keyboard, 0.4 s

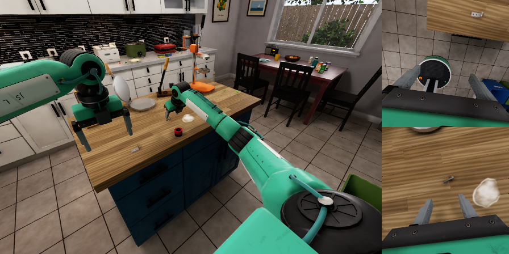R -109 480 794, -31 87 39, 78 0 63, 58. L -243 311 375, 0 100 0, 79 0 61, 110. Camera 560, 0 58 81, 100 0 0

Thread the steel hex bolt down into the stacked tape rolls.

R> a27 f36 w54 i4 q15 j5
